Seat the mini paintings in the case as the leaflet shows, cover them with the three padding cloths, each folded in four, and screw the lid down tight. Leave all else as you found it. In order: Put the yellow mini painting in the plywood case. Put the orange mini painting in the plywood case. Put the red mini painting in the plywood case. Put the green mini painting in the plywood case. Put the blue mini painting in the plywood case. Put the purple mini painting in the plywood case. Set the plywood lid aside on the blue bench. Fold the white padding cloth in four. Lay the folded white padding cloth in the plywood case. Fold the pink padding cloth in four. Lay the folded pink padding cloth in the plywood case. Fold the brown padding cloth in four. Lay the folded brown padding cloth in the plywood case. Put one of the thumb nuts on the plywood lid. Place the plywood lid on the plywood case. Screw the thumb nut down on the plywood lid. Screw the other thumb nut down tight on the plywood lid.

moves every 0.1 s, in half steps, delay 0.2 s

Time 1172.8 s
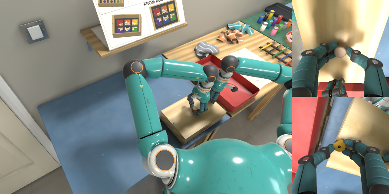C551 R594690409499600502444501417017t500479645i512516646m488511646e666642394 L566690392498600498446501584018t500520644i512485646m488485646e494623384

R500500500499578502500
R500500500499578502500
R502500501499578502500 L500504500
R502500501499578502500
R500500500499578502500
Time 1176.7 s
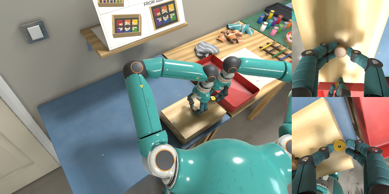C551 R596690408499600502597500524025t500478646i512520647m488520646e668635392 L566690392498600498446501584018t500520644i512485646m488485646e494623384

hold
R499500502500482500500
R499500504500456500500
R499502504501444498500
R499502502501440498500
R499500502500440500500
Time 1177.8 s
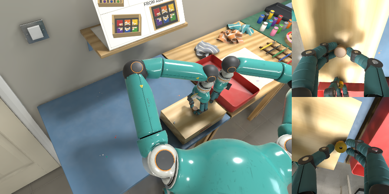C551 R595690409500600502551499586026t500478646i512521647m488521646e667639393 L566690392498600498446501584018t500520644i512485646m488485646e494623384

R498500499500438500500
R500500500501440498500
R499502502501440498500
R501502503500440500500
R502500501500440500500
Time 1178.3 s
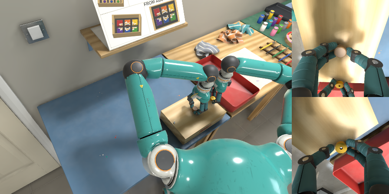C551 R595690409500600502496498600026t500478646i512521647m488521646e666641394 L566690392498600498446501584018t500520644i512485646m488485646e494623384

R502500501501440498500
R499500502501440498500
R499500502500440500500
R500500500500440500500
R500500500501440498500
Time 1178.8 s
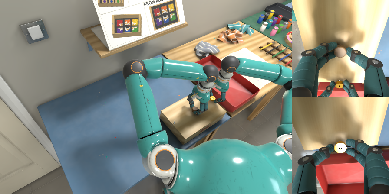C551 R595690409500600502442498581026t500478646i512521647m488521646e666644395 L566690392498600498446501584018t500520644i512485646m488485646e494623384

R500502500501438498500
R500500500500438500500
R500500500500440500500
R501500498501440498500
R501500498501440498500
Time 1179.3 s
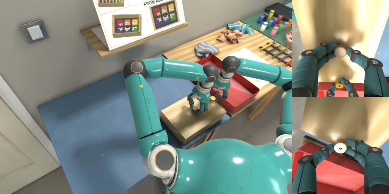C551 R595690409500600502406499535026t500478646i512521647m488521646e666647395 L566690392498600498446501584018t500520644i512485646m488485646e494623384

R500500500501440498500
R502502501501440498500
R500500500500458500500
R499500502
hold
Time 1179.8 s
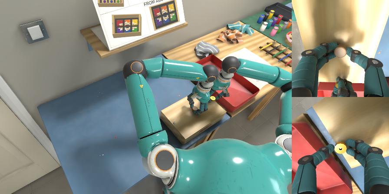C551 R595690409500600503402501480026t500478646i512521647m488521646e666649396 L566690392498600498446501584018t500520644i512485646m488485646e494623384

hold
R500500500500500500500
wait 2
Rt500506500i500495500m500496500
hold
Rt500500499i500495500m500496501
Rt500499499i500494500m500496500
Ri500499500m500495500
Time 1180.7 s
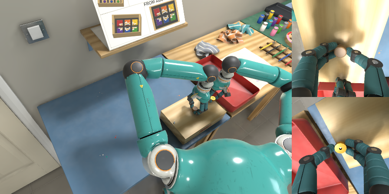C551 R595690409500600503403500477021t500480646i512518647m488518646e666649396 L566690392498600498446501584018t500520644i512485646m488485646e494623384

Rm500494500
Rt500504499i500497499m500498499
Rt500506498i500495498m500496498
Rt500505499i500496499m500498499
Rm500498499
Ri500496499m500497499
Rt500505498
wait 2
R502500501500508500500
R502500501500536500500
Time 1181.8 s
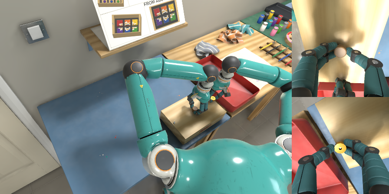C551 R595690409500600503403500477019t500479645i512515647m488516647e666649396 L566690392498600498446501584018t500520644i512485646m488485646e494623384

R500500500500560500500
R499500502500568500500i500495498m500495498
R499500502499570502500t500505499m500494498
R500500500499572502500i500495498
R502500501499572502500t500506499m500494498
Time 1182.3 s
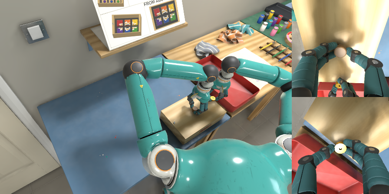C551 R595690409500600503402500521019t500480645i512514647m488516647e666648396 L566690392498600498446501584018t500520644i512485646m488485646e494623384

R502500501499570502500t500506498
R500500500499570502500
R500500500500562500500 Li500511496
R500500500500536500500
hold
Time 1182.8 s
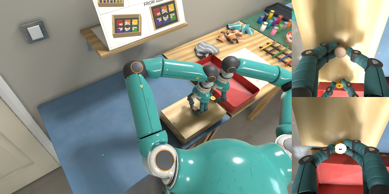C551 R595690409500600502437498577018t500480645i512514647m488517647e666648395 L566690392498600498446501584018t500520644i512485646m488485646e494623384

hold
Rt500505499e496526505
Rt500502499i500498499m500497499
Rt500499500i500501500m500501500
Rt500498500i500502500m500502500
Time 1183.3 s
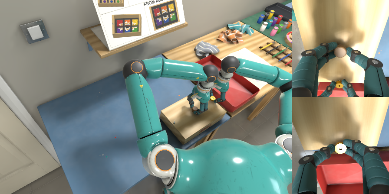C551 R595690409500600502445498583018t500480645i512514647m488517647e665649396 L566690392498600498446501584018t500520644i512485646m488485646e494623384

Rt500497500i500503500m500503500
hold
Rt500500499i500501500m500501500
Rt500501500i500503500m500502500
Ri500503500m500501500
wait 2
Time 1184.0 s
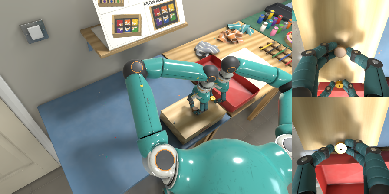C551 R595690409500600502445498583024t500478645i512518647m488520647e665650396 L566690392498600498446501584018t500520644i512485646m488485646e494623384

Lt500489496i500507497m500510496
L500504500t500497499i500502499m500503499
Lt500501500i500499500m500499500
Lt500502500i500498500m500498500
Lt500503500i500496500m500497500
Lt500505500i500493500m500493500
Lt500512500i500484500m500486500
Lt500508501i500488500m500489500
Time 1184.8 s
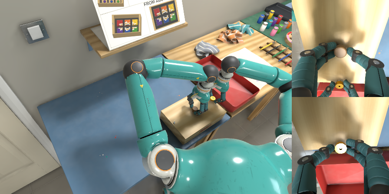C551 R595690409500600502445498583025t500478645i512521647m488521647e665650396 L566690392498600498446501584023t500523645i512483646m488482646e494623384

Lt500504501
L498496499i500498500
L498482499501500498500
L494468498
L481462500504500499500
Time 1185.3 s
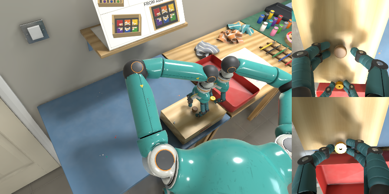C551 R595690409500600502445498583025t500478645i512521647m488521647e665650396 L566690391498600498446501584045t500532646i512469646m488470646e494623384

L468462501
L453474506506500502500
L442486513506500502500
L439492516506500502500
L436496517506500502500
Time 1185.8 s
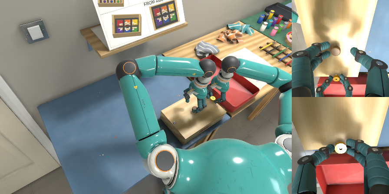C551 R595690409500600502445498583025t500478645i512521647m488521647e665650396 L559681392498600501446498584045t500531646i512469646m488470646e487620379

L437498515505500504500
L439502516
L438506514503498503500
L438510514505498504500e455506467
L438514512505500504500
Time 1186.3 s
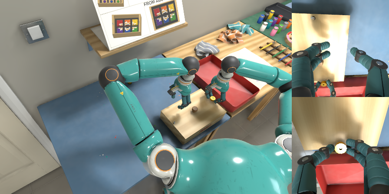C551 R595690409500600502445498583025t500478645i512521647m488521647e665650396 L542680396496600506446493584045t500531646i512469646m488470646e473622372

R500500500 L440518512506500502500
L440522514504498501500
L442524513503498503500
L443524516
L443526517
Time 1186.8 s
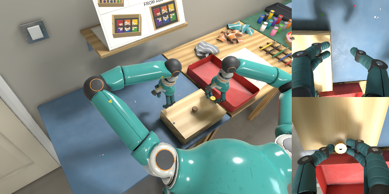C551 R595690409500600502445498583025t500478645i512521647m488521647e665651396 L525684400494599510445488583045t500531646i512469646m488470646e460626363

L444526520502498501500
L445526523
L446528525
L450528527e485510482
L453528525e488508485
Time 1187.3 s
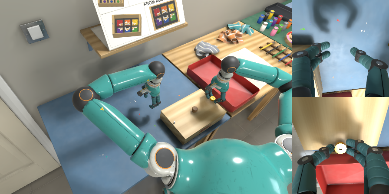C551 R595690409500600502445498583025t500478645i512521647m488521647e665651396 L509691405493599511444487582045t500531646i512469647m488470646e452632356

L457528525e491510490
L462528522
L469524521
L475518516
L481514512
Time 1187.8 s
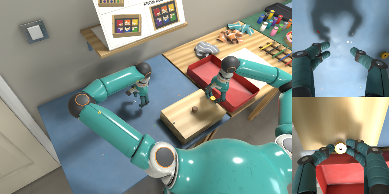C551 R595690409500600503445498583025t500478645i512521647m488521647e665651396 L496699412493599511444487582045t500531646i512469646m488470646e449635352

L489508507
hold
hold
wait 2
L502500501e497516503
Le494528504
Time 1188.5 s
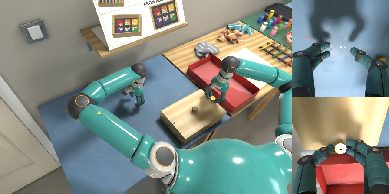C551 R595690409500600502445498583025t500478645i512521647m488521647e665651396 L492702415493599511444486582045t500531646i512469647m488470646e448636352

Le496526505
Le495524502
Le495526502
Le497524503
Le497524503
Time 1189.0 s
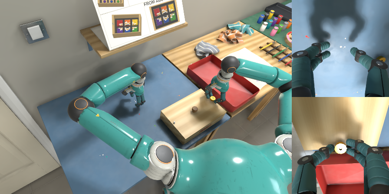C551 R595690409500600502445498583025t500478645i512521647m488521647e665650396 L492702415492599512444486582045t500531646i512469647m488470646e447642353

hold
hold
hold
hold
L492502510
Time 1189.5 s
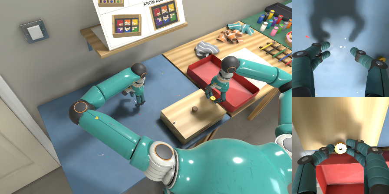C551 R595690409500600502445498583025t500478645i512521647m488521647e665650396 L492702415492599512444486582045t500531646i512469647m488470646e446646353

L484504522
L478506530498502499500
L474506535
L473506539496500499500
L472506541497500497500
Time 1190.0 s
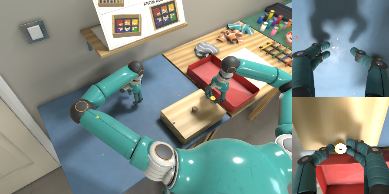C551 R595690409500600502445498583025t500478645i512521647m488521647e665650396 L488703420493599511445487582045t500531646i512469647m488470646e447647354

L470506542497500497500
L471504545497500497500
L473502545496500499500
L473502545494500498500
L477502545495500496500
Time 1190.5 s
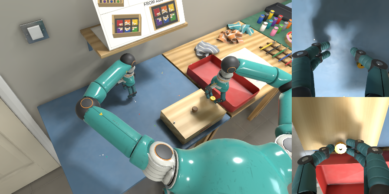C551 R595690409500600503445498583025t500478645i512521647m488521647e665650396 L480705432496600507444492583045t500531646i512469647m488470646e450650360

L482502543495500496500
L491502537494500498500
L499502533496500499500
L505502527498500499500
L507502522
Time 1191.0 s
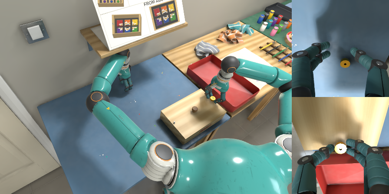C551 R595690409500600502445498583025t500478645i512521647m488521647e665650396 L476705443500600501444499583045t500531646i512469647m488470646e457653369

L504500512500500500500
L501500503
hold
L500500500
hold
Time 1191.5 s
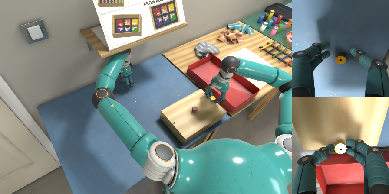C551 R595690409500600502445498583025t500478645i512521647m488521647e665650396 L477705447500600500444500583045t500531646i512469646m488470646e462653374

L503500503500496500500
L506502506500492500500
L510502508500488500500
L514502509500486500500
L514502509500486500500
L514502509500486500500
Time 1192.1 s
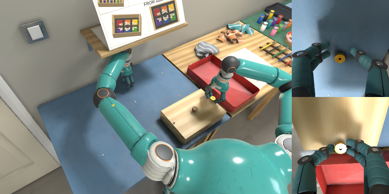C551 R595690409500600502445498583025t500478645i512521647m488521647e665650396 L478706448500600500440500580045t500531646i512469647m488470646e463654375

L512502509500488500500
L512502509500490500500
L511502506500492500500
L507502505500492500500
L503502503
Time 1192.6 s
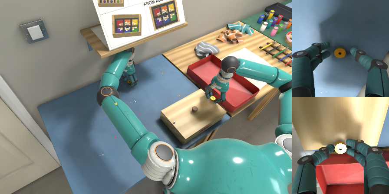C551 R595690409500600502445498583025t500478645i512521647m488521647e665650396 L482706450500600500430500572045t500531646i512469647m488470646e466654378

hold
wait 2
Lt500495500i500505500m500504500
hold
Lt500495500i500505500m500504500
Lt500495500i500505500m500504500
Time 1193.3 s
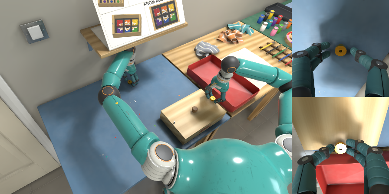C551 R595690409500600502445498583025t500478645i512521647m488521647e665650396 L483707451500600500428500569043t500530646i512470647m488470646e467654378

Lt500495500i500505500m500504500
Lt500495500i500505500m500504500
Lt500495500i500505500m500504500
Lt500495500i500505500m500504500
Lt500495500i500505500m500504500
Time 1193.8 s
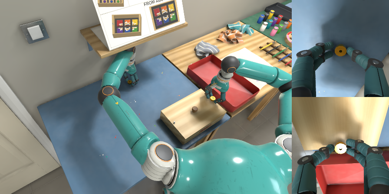C551 R595690409500600502445498583025t500478645i512521647m488521647e665650396 L483707451500600500428500569028t500522646i512478646m488476646e467654378

Lt500495500i500505500m500504500
Lt500499500i500505500m500504500
Lt500497498i500502499m500501499
Lt500492497i500504498m500504499
L500500500t500488495i500507497m500506498
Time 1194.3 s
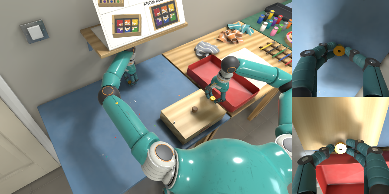C551 R595690409500600502445498583025t500478645i512521647m488521647e665650396 L483707451500600500428500569019t500518646i512483647m488480647e467654378

Li500508497m500507498
Li500509497m500508497
hold
hold
hold
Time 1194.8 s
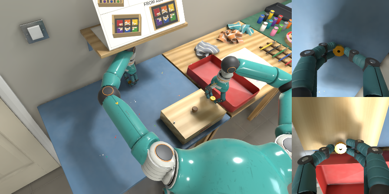C551 R595690409500600502445498583025t500478645i512521647m488521647e665650396 L483707451500600500428500569017t500516645i512483646m488480646e467654378

hold
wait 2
L504490489505500504500
L510484478511500506500
L517486464511500506500
L527492455509500505500
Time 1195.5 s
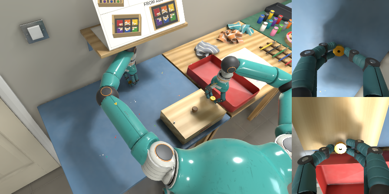C551 R595690409500600502445498583025t500478645i512521647m488521647e665650396 L483705449498600503428497569017t500516645i512483646m488481646e466654377

L533494450505500504500
L534494448503500503500
L534492448
L534488448
L534486448
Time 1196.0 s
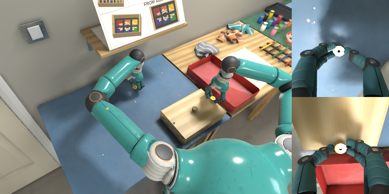C551 R595690409500600502445498583025t500478645i512521647m488521647e665650396 L491703437493599510428489569016t500516645i512483646m488481646e457651369

L533486450e491484484
L533484450
L535482451
L532478452
L532472454497500497500
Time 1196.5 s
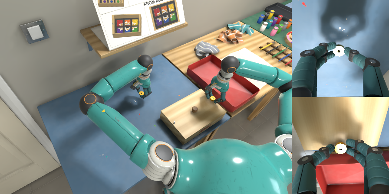C551 R595690409500600502445498583025t500478645i512521647m488521647e665651396 L501699423494599510428489569016t500516645i512483646m488481646e453648364

L533470457495500496500
L532468458494500498500
L533470457494500498500
L533472457495500496500
L533476455
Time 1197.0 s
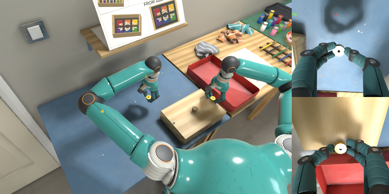C551 R595690409500600502445498583025t500478645i512521647m488521647e665651396 L510691410495600507428492569016t500516645i512483646m488481646e453645363

L536480453494500498500
L536482453494500498500
L538484454495500496500e507484505
L539488452495500496500
L539490452494500498500
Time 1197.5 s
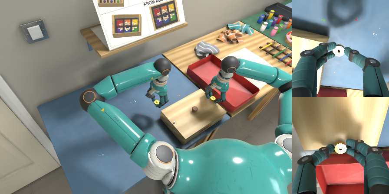C551 R595690409500600502445498583025t500478645i512521647m488521647e665651396 L520685397498600503428496569016t500516645i512483646m488481646e455642364

L539492452
L539496452
L538502454
L535506457
L531506462
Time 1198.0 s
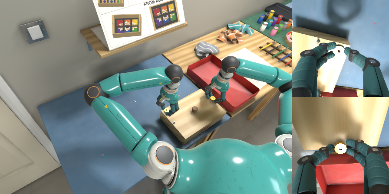C551 R595690409500600502445498583025t500478645i512521647m488521647e665651396 L531684384499600501428499569016t500516645i512483646m488481646e459638367

L525508466
L521508471
L516506478
L509504488
L503502497498500499500
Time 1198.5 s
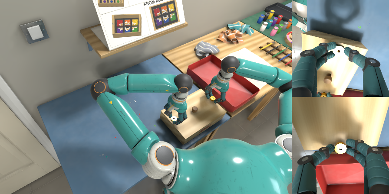C551 R595690409500600502445498583025t500478645i512521647m488521647e665650396 L538686374499600501428499569016t500516645i512483646m488481646e464637372

L500500500
hold
Lt500491497i500510496
L501502503
hold
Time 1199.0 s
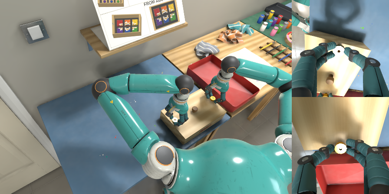C551 R595690409500600502445498583025t500478645i512521647m488521647e665650396 L539686374500600500428500569016t500516645i512483646m488481646e465637373

L501502503
hold
L500502500
L500504500
L500504500
L500504500
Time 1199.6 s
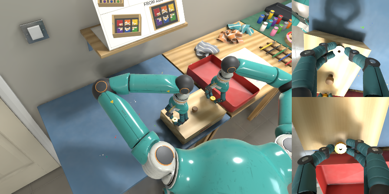C551 R595690409500600502445498583025t500478645i512521647m488521647e665650396 L539687374500600500428500569017t500516645i512484646m488481646e465638373

L500504500
L500504500
L500504500
L500504500
L500504500
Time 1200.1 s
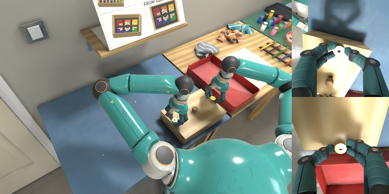C551 R595690409500600502445498583025t500478645i512521647m488521647e665650396 L539688374500600500428500569017t500516645i512484646m488481646e465638374

L500504500
L500504500
L500504500
L500504500
L500504500
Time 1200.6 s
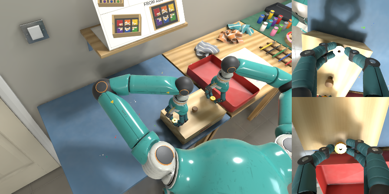C551 R595690409500600502445498583025t500478645i512521647m488521647e665651396 L539689374500600500428500569016t500516645i512484646m488482646e465639374

L500504500
L500504500
L500504500
hold
L500502500
